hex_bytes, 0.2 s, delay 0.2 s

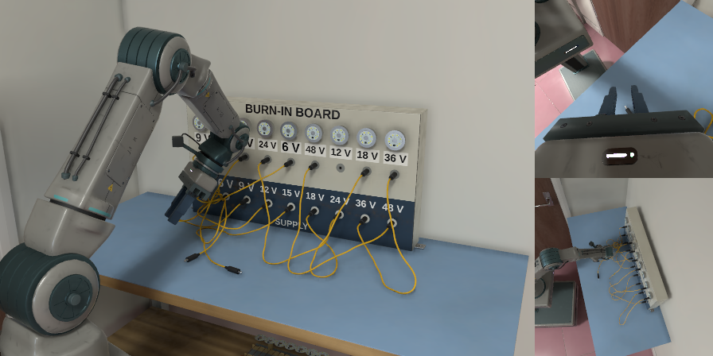R -218 427 1127, -59 78 -23, -36 1 93, 26. Base. Camera 545, -1 29 96, 100 2 0

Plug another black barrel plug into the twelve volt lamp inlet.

6C880581897C817627C39800800800
